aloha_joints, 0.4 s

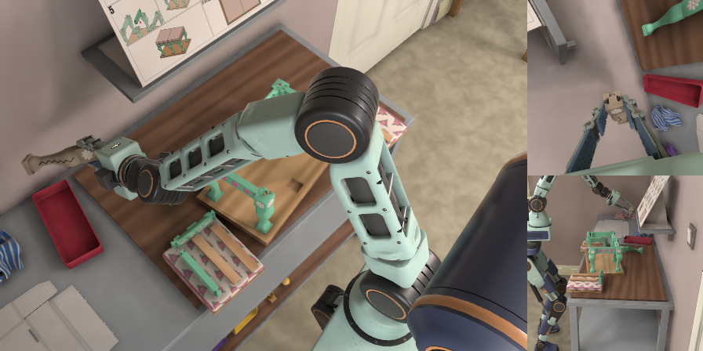R joints 3 23 22 118 54 -31 55, 673 88 1076, 85 -9 -51, -48 22 -85, 33. Torso joints 369. Base. Camera 64 385 1966, 28 -44 -85, -83 -56 2
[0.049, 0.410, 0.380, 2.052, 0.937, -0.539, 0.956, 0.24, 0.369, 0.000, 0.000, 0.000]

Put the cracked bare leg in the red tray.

[-0.014, 0.556, 0.454, 1.941, 1.116, -0.664, 1.237, 0.00, 0.369, 0.000, 0.000, 0.000]
